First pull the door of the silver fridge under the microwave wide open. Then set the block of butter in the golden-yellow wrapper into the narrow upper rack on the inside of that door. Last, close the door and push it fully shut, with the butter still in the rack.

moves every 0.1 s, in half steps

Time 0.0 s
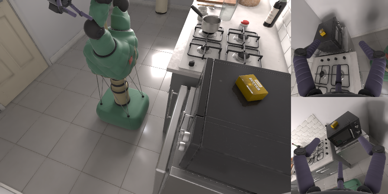C552 R447563398587529459458496409102e455533483 L548559493490541409401500510102e472534581

R497498501 L497498501
R503510503500498500500
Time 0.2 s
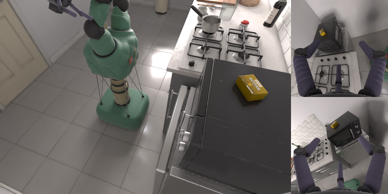C552 R447563398587529459458496409102e455533483 L548559493490541409401500510102e472534581

R513532506501496503500
R528564512503492503500
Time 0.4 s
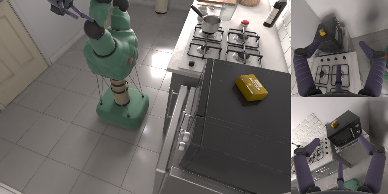C552 R448566398587529460460496409102e454533484 L548559493490541409401500511102e472534581

R542598519504488506500
R556624523504486508500
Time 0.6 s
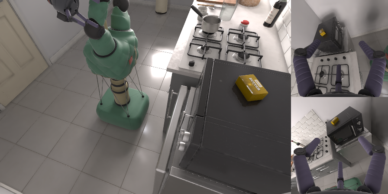C552 R451571399588530463462496408102e449532488 L548559493490541409401500511102e472534581

R563642526504484508500
R569648528503482510500e378504524
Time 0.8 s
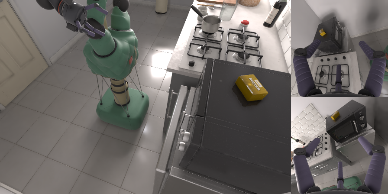C552 R458585401589533468467497406102e440532492 L548559494490541409401500511102e472534581

R571652528505482510496e376512498
R571652528504482512500e383518471
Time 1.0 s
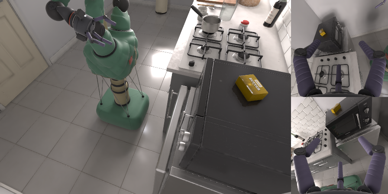C552 R462594403590534472471497404102e430532493 L548559494490541409401500511102e473534581

R571652528504482512492e395514441 L498496499
R571652528504482512500
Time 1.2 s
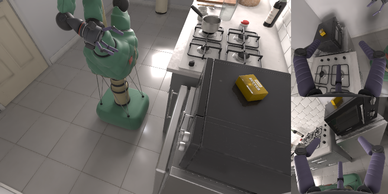C552 R469610405590538478477497403097e421533489 L548559494490541409401500511102e473534581

R571652526504482512489
R572652524502482511500
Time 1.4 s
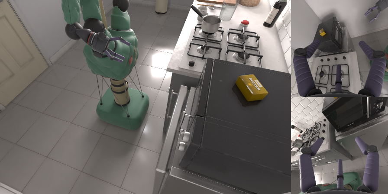C552 R475622407590541483483498402090e415534481 L548559493490541409401500511102e473534581

R572650524502484511494
R574650525502484511500
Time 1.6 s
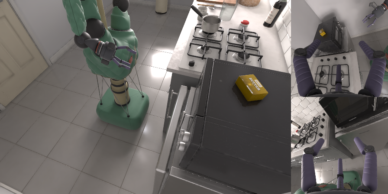C552 R481634409589543488488498401084e411536469 L548559493490541409401500510102e473534581

R576650524502484511491
R577650522502482511500
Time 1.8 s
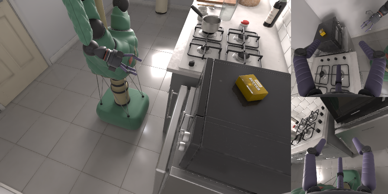C552 R488646410589546493493498400076e412541456 L548559493490541409401500510102e473534581

R577650522502482511488
R580648521501484511500
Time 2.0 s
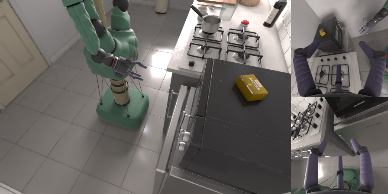C552 R493655412588548497497499400069e415547444 L548559493490541409401500510102e473534581

R582646520501484511485
R585644518501484511500
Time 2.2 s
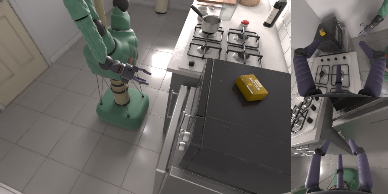C552 R499667413586550501502499400058e420555434 L548559493490541409401500510102e473534581

R585644516501484511487
R585644516499484510500
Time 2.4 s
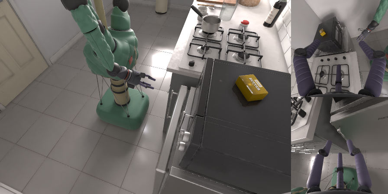C552 R508681415584553507508500400045e427564425 L548559493491541409401500510102e472534581

R586642514499486508495
R587636517499488508500
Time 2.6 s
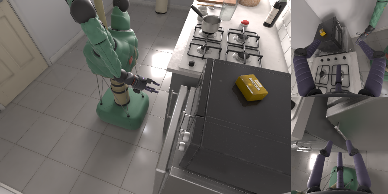C552 R514690416583555510512500401042e435574419 L548559493491541409401500510102e472534581

R588628515
R578608514499496504500
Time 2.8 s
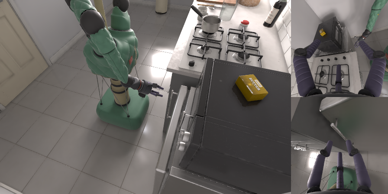C552 R523703417581557513515501401042e442584416 L548559493491541409401500510102e472534581

R562584511
R540554507
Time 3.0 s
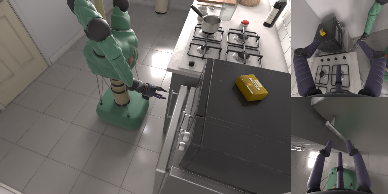C552 R528710418581557514516501401042e448592414 L548559493490541409401500510102e472534581

R522528503
hold
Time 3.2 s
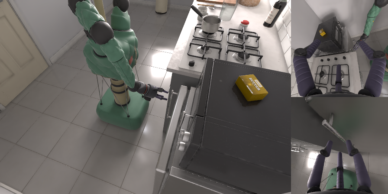C552 R529712418581557513516500401042e450595414 L548559493490541409401500510102e472534581

hold
hold
hold
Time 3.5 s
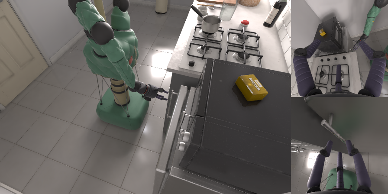C552 R530713418581557513515500401042e450596414 L548559493490541409401500510102e472534581

hold
R498496499
R498494499
hold
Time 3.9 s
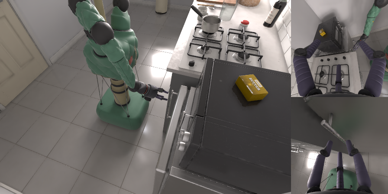C552 R530713418581557513515500401042e450595414 L548559493490541409401500510102e472534581

R497494501
hold
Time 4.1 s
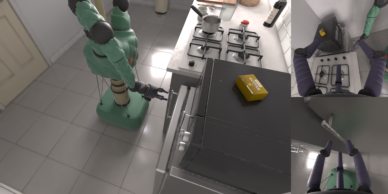C552 R530712418581557513515500401042e450595414 L548559493490541409401500510102e472534581

R497496501
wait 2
R509504503
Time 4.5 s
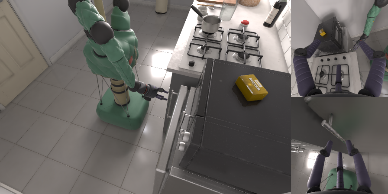C552 R529712418581557513515500401042e450595414 L548559493490541409401500510102e472534581

R527518509
R551534513
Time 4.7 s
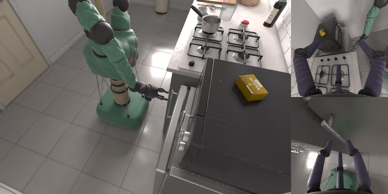C552 R530713418581557513515500401042e451596414 L548559493490541409401500510102e472534581

R568546517
R573548516
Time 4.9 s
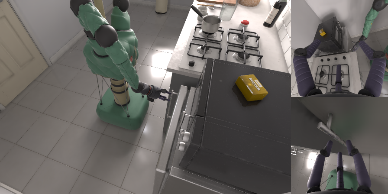C552 R536717420581557513515500401042e455600415 L548559493490541409401500510102e472534581

R565542514498500499460
R546530507498502499460
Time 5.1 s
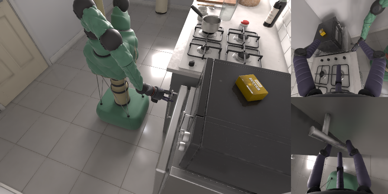C552 R542721421581557513516500401042e459605415 L548559493490541409401500510102e472534581

R524514504498500499460
R508504501
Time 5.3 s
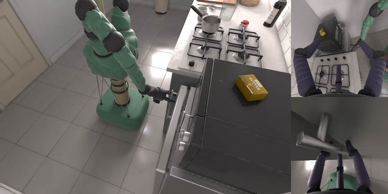C552 R545723421581557512515500401034e461607416 L548559493490541409401500510102e472534581

R502498501500500500466
hold
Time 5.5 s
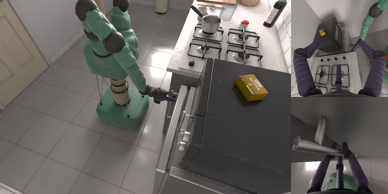C552 R545723420581557512515500401019e461608416 L548559493490541409401500510102e472534581

hold
R486498510500498500500
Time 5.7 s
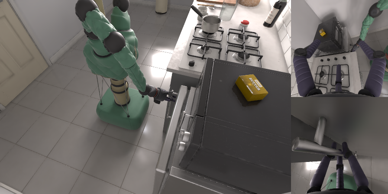C552 R545723420581557513515500401019e462607416 L548559493490541409401500510102e472534581

R466498514500492500500
R434498520498486499500
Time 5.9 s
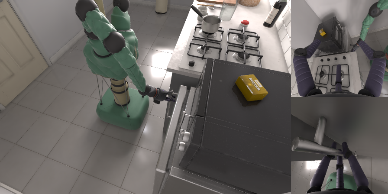C552 R544723420581557514517500401019e461607415 L548559493490541409401500510102e472534581

R401498525500482500500 L495496502
R360500526
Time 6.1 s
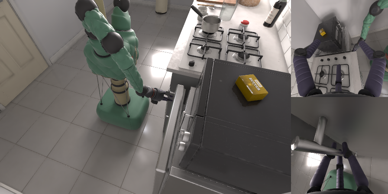C552 R537723422580557519523501403019e459606413 L548559493490541409401500510102e472534582

R340500522497496501500
R340500511498506499500
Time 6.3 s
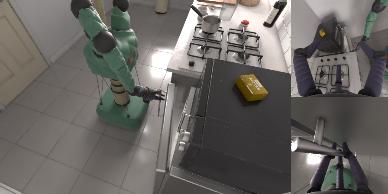C552 R526723423580557519523501403019e451605412 L547559493490541409401500511102e472534582

R343500502498510499500
R341500495498512499500
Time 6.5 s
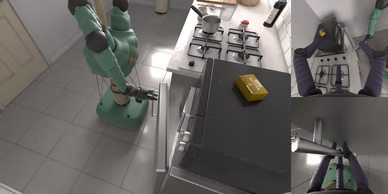C552 R511723423580557517520500402019e444603410 L548559493490541409401500511102e472534581

R340500486498512499500 L499498502
R339500477498512499500
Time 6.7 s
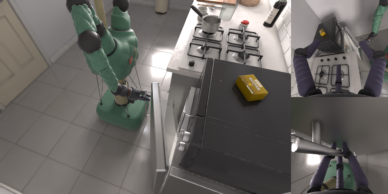C552 R498723422581557515517501402019e435602409 L548559493490541409401500511102e472534581

R339500471498512499500
R340500460500512500500
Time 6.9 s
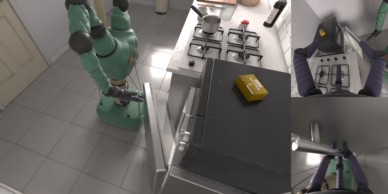C552 R485723419581556515518501402019e426602407 L548559493490541409401500511102e472534581

R343502453497518501500 L497496501
R348502444497520503500
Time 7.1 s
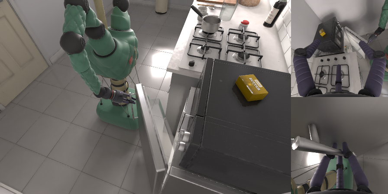C552 R473723414582557511512501401019e417601406 L548559493490541409401500511102e472534581

R351502436497516501500
R355502429497514501500
